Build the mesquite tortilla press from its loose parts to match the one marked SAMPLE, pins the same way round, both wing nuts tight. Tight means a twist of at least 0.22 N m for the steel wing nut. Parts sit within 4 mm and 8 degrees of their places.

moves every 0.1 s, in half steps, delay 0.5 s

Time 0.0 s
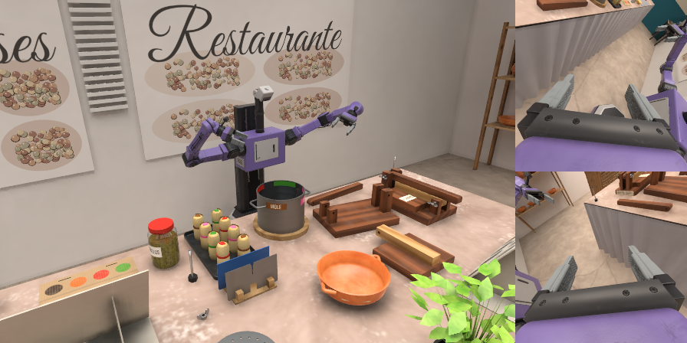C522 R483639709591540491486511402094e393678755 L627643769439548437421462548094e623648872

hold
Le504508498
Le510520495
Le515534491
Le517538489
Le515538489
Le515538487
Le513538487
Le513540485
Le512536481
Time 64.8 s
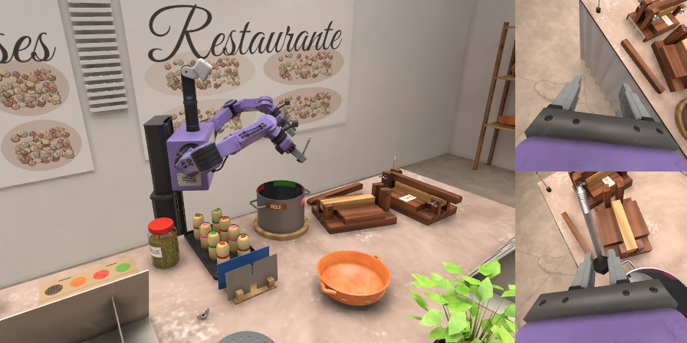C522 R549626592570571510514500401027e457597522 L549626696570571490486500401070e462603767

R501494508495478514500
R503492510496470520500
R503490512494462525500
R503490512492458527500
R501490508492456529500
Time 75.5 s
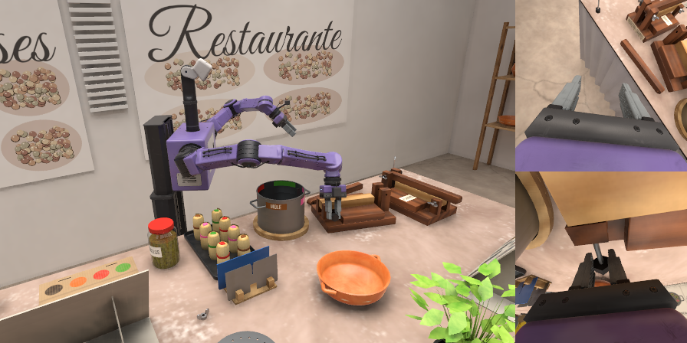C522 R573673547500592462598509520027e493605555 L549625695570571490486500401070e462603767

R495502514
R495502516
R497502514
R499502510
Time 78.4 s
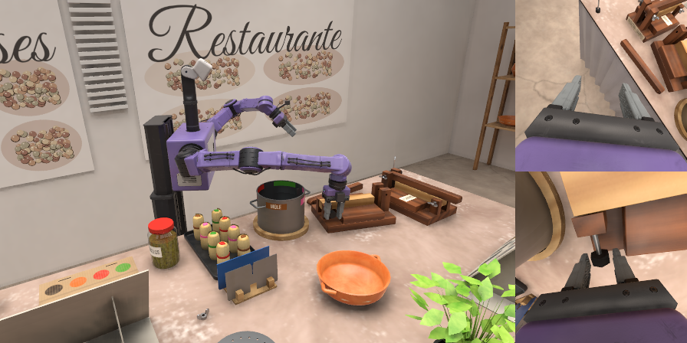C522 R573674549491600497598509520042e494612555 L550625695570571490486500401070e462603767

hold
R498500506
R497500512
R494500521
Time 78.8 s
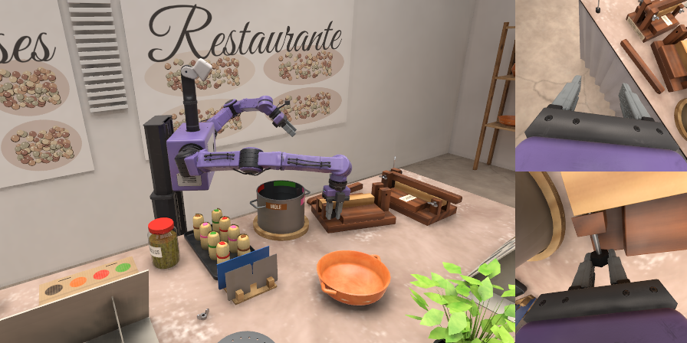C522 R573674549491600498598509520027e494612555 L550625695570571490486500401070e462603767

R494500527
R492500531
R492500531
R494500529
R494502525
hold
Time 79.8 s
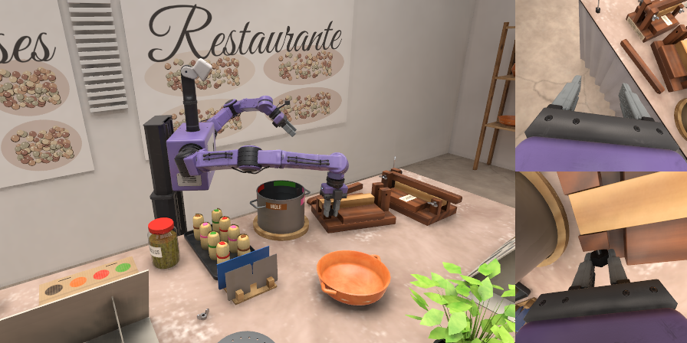C522 R572673554492600498598509520027e493610553 L549625695570571490486500401070e462603767

hold
hold
hold
hold
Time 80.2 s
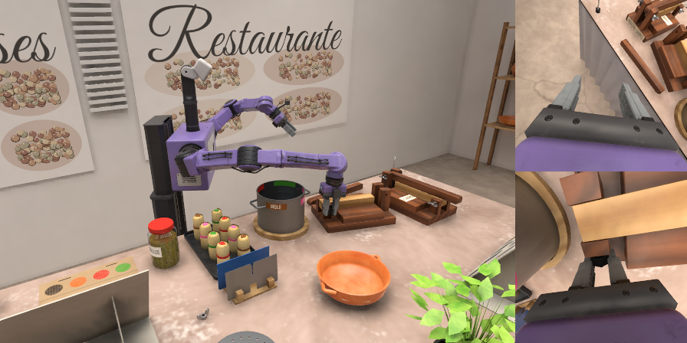C522 R571673556492600498598509520027e493609553 L549625695570571490486500401070e462603767

R500492500
R502480500
R502452504500502500500
R501422508502504500500
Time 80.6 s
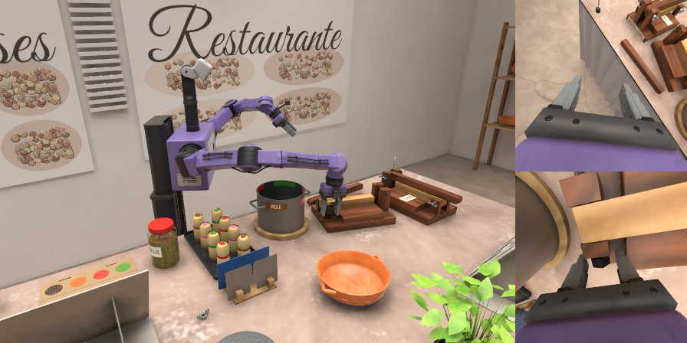C522 R571674556491600498598509520050e493609553 L550625695570571490486500401070e462603767

R492402525506512500500
R478394546512524499500
R461398567516536499500
R452404580520544498500
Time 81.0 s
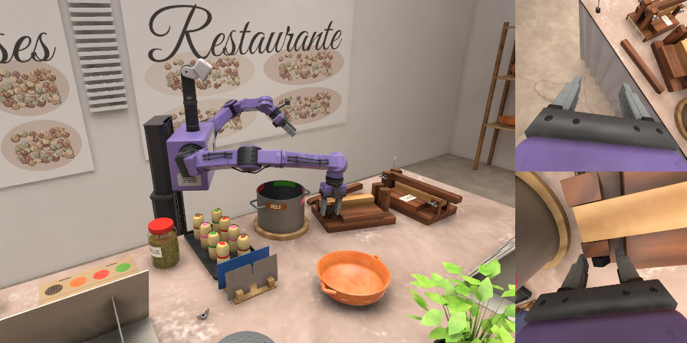C522 R572673556492600499598509520050e493609553 L550625695570571490486500401070e462603767

R449408584522546498500
R451412584524548498500
R455416584524548498500
R460422580524548496500
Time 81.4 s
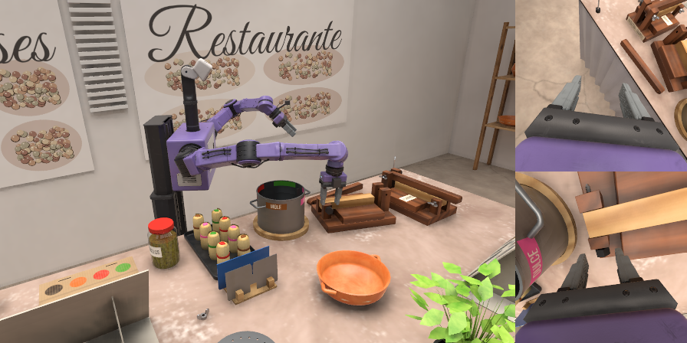C522 R571661559492600501599508515050e491603553 L550625695570571490486500401070e462603767

R464428575524548494500
R470432571523548492500
R473438566521548490500
R477442562521548488500
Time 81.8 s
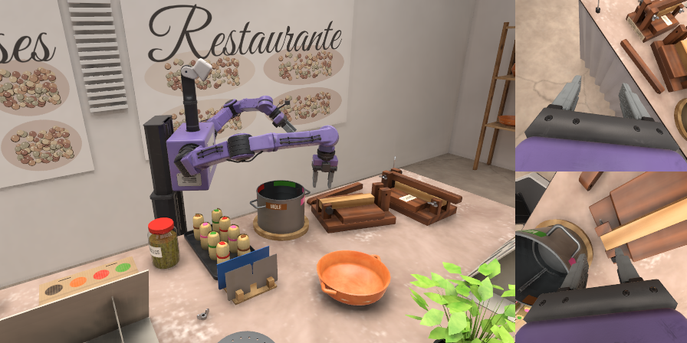C522 R563645573496599515599506490050e483594545 L550625695570571490486500401070e462603767

R480448556521548488500
R482456550521548486500
R485462543519548484500
R487468537517548485500
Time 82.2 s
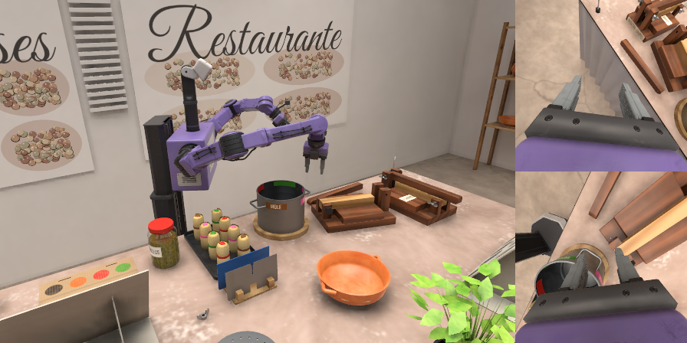C522 R558635583503597525595505469050e479592540 L550625695570571490486500401070e462603767

R488476529517548483500
R490482523517548483500
R491488515514548481500
R491494509512548481500
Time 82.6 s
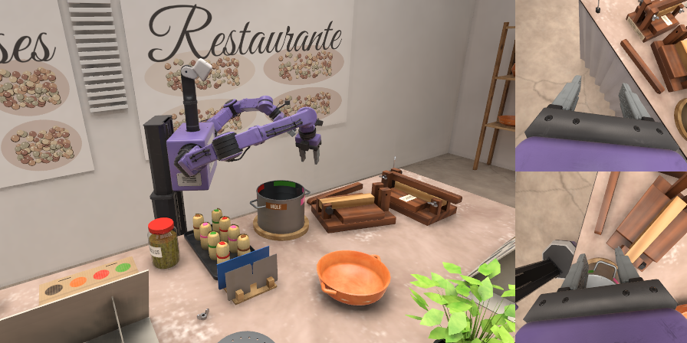C522 R555627592516593532585504447050e473592535 L550625695570571490486500401070e462603767

R488500501510548479500
R487504493510548479500
R485510487508548477500
R484512481508548477500
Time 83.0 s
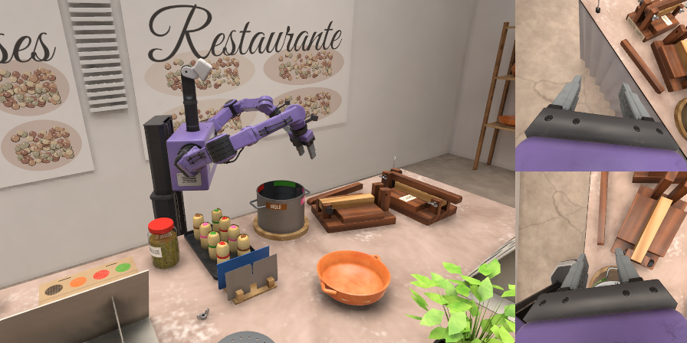C522 R554623596533588534569502427050e469593531 L550625695570571490486500401070e462603767

R484514477506546477500
R484516475506544479500
R486514479505536484500
R489512483505528488500
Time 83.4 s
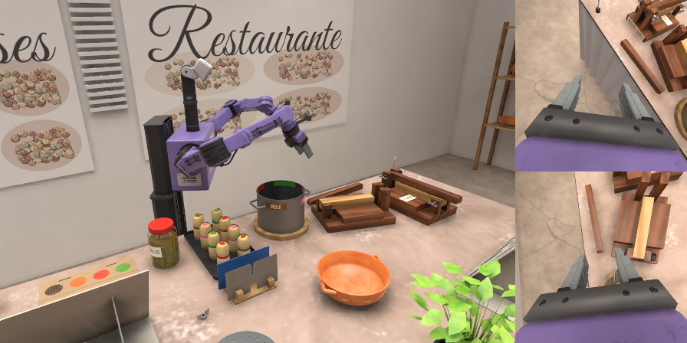C522 R552623597550582528549501413050e464594526 L550625695570571490486500401070e462603767

R493506489501518492500
hold
hold
hold
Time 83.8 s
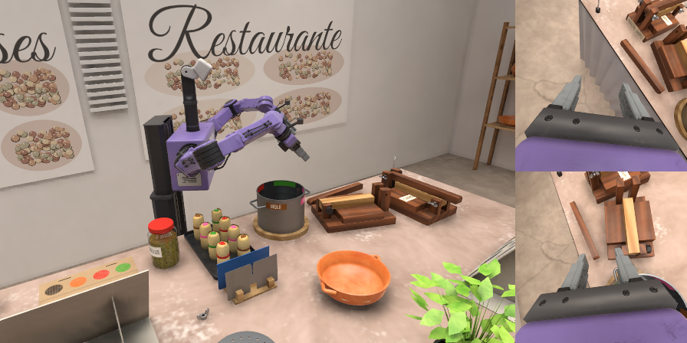C522 R550625594566574516523500403050e458596522 L549625695570571490486500401070e462603767

hold
hold
B500500495
B500500482
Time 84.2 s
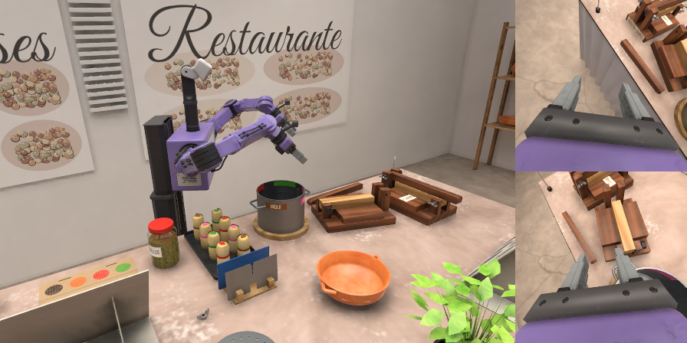C522 R548626592570570510514500401050e457596522 L550625695570571490486500401070e462603767

L500500498 B500500463
R498500496 B500500447
R498502494 B500500436
L500498494 B500500431
R498500498 L500500498 B500500431
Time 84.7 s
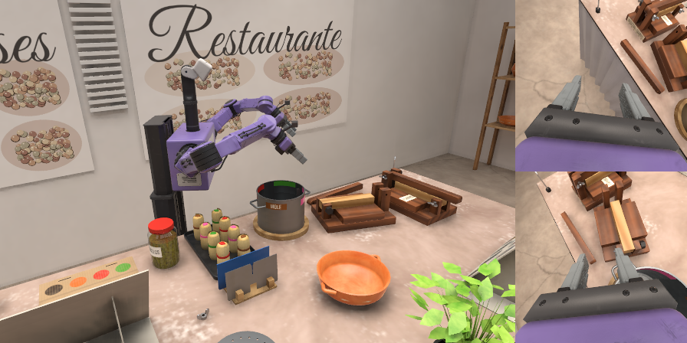C522 R548626591570570509513500401050e455596521 L550625695570571489485500401070e464603766

B500500438
B500500451
L500500502 B500500467
R502500504 B500500485
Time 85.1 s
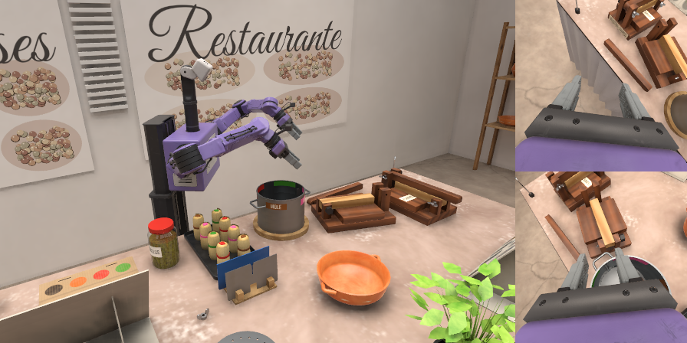C522 R540626573571570500500500400050e440596517 L555625676568571480472500404070e478603759

L500500506
hold
hold
R500500500
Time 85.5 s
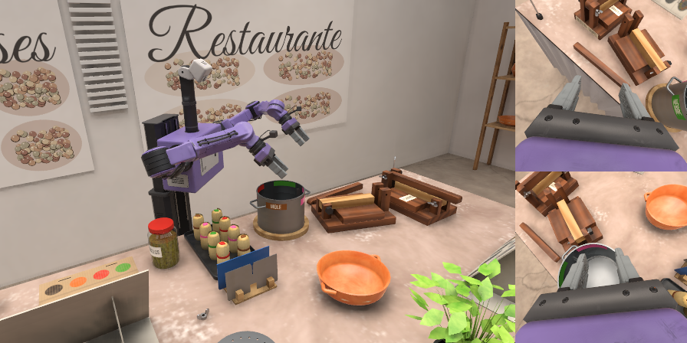C522 R525626551570570488482500402050e416596513 L558625650563571469456500410070e498602745

hold
hold
hold
R501496488500504502500
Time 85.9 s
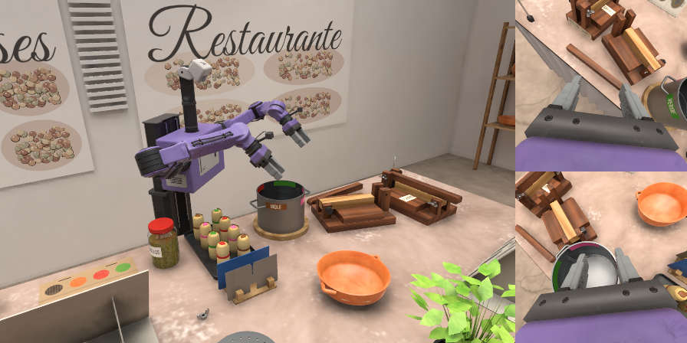C522 R523626549570570485480500402050e413596513 L559625646562571467454500411070e500603743

R504490470502510504500
R507480437502522506500
R511470409505532510500
R513462385505540512500
R513456368505546516500
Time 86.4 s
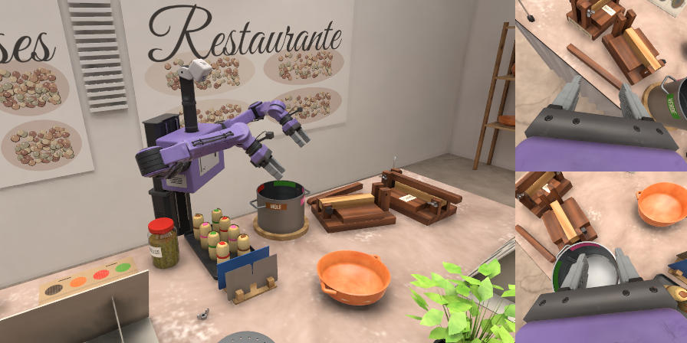C522 R523626549570570486480500402050e413596513 L559625646562571467454500411070e500603743

R509458361507550515500
R503458359507552515500
R495462360509552515500
R487464363509552515500
